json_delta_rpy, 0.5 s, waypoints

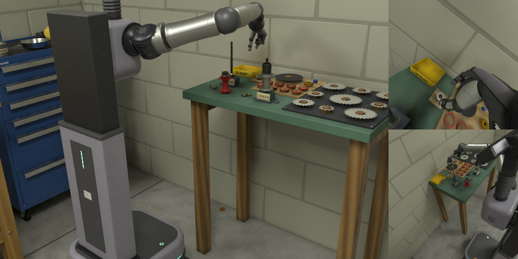R 592 -266 1020, -1 28 -96, 100 -1 -1, 25, tips 12 13 104, 12 65 105, 5 37 62, -8 34 56. Base. Camera -960 -1235 1390, 70 60 -38, 64 -77 -3

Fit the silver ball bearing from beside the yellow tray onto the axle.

{"arm": {"position": {"x": 37.0, "y": -7.7, "z": -94.6}, "rotation": {"roll": 4.5, "pitch": -0.5, "yaw": -0.1}, "grip": 0.32, "thumb": {"thumb_x": 0.1, "thumb_y": -0.2, "thumb_z": 0.0}, "index": {"index_x": 0.4, "index_y": 0.0, "index_z": -0.2}, "middle": {"middle_x": 0.0, "middle_y": -0.7, "middle_z": 0.0}, "ring": {"ring_x": 0.0, "ring_y": 0.0, "ring_z": -0.1}}}
